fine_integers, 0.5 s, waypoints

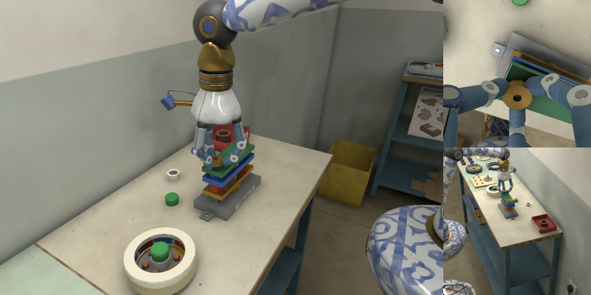R 532 168 124, 1 0 -100, -12 -99 0, 22, tips 0 -18 145, 17 9 145, -16 10 145. Base. Camera 252 610 431, 46 -75 -47, -86 -52 0
53162,16753,12382,31354,-1928,101,2170,0,-1842,14491,1692,867,14483,-1644,976,14467,0,0,0

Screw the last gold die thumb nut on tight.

53069,16681,12291,28144,-14005,103,936,0,-1967,14499,1743,824,14486,-1611,994,14482,-7,-12,-2
